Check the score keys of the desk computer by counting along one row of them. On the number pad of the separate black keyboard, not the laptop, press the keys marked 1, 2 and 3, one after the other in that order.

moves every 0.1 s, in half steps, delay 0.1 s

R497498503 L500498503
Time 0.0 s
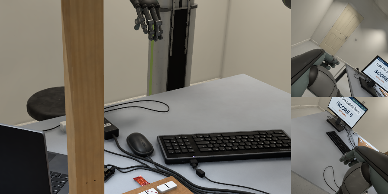C524 R505603620500600500557500418114t518487647i525624648m505625649r485625645l467623622e417505654 L726600672446528420418505557114t518513647i525376648m505376649r485375645l467377622e688600800

Rt508504502i500504499m500501500
Rt544531501i502518492m500511498r500505499l500501500
Rt568567484i504534480m500527495r498514495l497505497 L499498501
Rt558596460i506539471m500541486r496535482l492512492
Rt511601444i505527477m501542476r495538476l488519484
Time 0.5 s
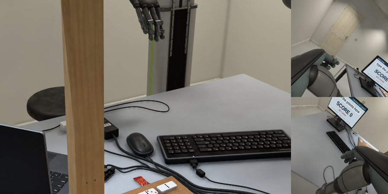C524 R504603620500600500557500418105t563517647i527642640m505638648r485631643l466624622e417505654 L726600672446528420418505557114t518513647i525376648m505376649r485375645l467377622e688600800

Rt478572457m501522485r497522485l489519481
Rt478533480i501506493m500512489r498511490l495507493
Rt489508496i499502498r499505495l498502497
Rt497490508i492476519m499473517r500491507l500496503
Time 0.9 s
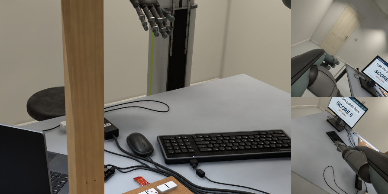C524 R504603620500600500557500418033t573620591i531665622m505677627r480667622l453645604e416505654 L726600672446528420418505557114t518513647i525376648m505376649r485375645l467377622e688600800

Rt491474515i489435531m499415521r503440525l503470518
Rt479458513i491404524m502382481r507392500l513425509
Rt465449499i497425508m503411445r508399452l518411472
Rt468458493i500459497m504462450r505445436l513441447
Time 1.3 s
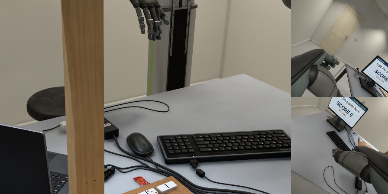C524 R504603620500600500557500418000t559596605i519603653m504590643r484603643l460605625e416505654 L726600672446528420418505557114t518513647i525376648m505376649r485375645l467377622e688600800

Rt478474491l509481461
R499496501t490490495m500498492
Rt497498498i501496499m500499495l501500495
R500498494497504497500t498499499i501495499
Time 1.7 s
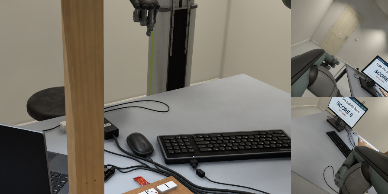C524 R504603620500600500557500418000t527554597i520562650m507552592r488548579l474545576e417505654 L726600672446528420418505557114t518513647i525376648m505376649r485375645l467377622e688600800

R503502486493512493500
R507506473489520489500t499499499
R509510463486526486500
R512514455483530483500
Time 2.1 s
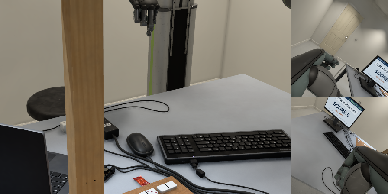C524 R505604617503600497552496415000t525553596i521557648m507551588r489548579l474546571e413514658 L726600672446528420418505557114t518513647i525376648m505376649r485375645l467377622e688600800

R515518449482532481500
R518520444482536479500
R519522439479536479500
R522526434478538477500
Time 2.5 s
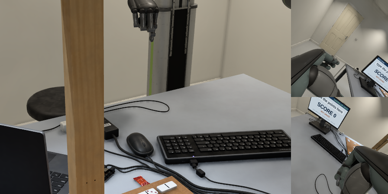C524 R508606609512598487535484408000t525553596i521557648m507551588r489548579l474546571e411543667 L726600672446528420418505557114t518513647i525376648m505376649r485375645l467377622e688600800

R523528430478540477500
R524530424478542477500
R526534415476544476500
R531538408475546474500
